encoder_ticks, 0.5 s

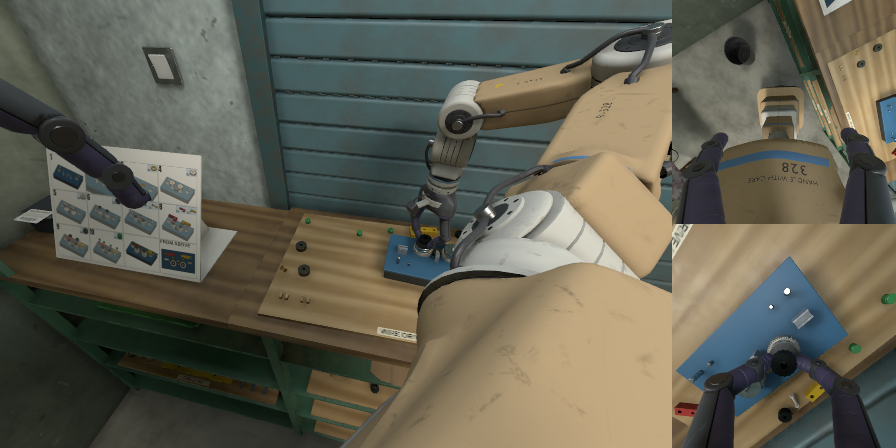R joints 35 114 -55 113 -65 11 123, 173 -588 89, 1 0 -100, 91 -41 1, 21, tips 0 -19 146, 0 18 146. L joints 166 -19 -131 64 -2 92 -40, 280 -46 437, 0 0 -100, 0 -100 0, 126, tips 0 75 146, 0 -74 147. Torso joints 515. Base. Head -54 40. Camera 67 -73 544, 44 -62 -65, -81 -58 0
2444,3350,1428,3339,1307,2177,3445,21,0,-19,146,0,18,146,3935,1837,563,2773,2030,3100,1597,126,0,75,146,0,-74,147,515,0,0,2048,1430,2505

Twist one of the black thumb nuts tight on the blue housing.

2424,3360,1434,3343,1326,2181,3263,30,0,-24,146,0,23,146,3936,1838,564,2774,2030,3100,1597,126,0,75,146,0,-74,147,515,0,0,2048,1431,2505
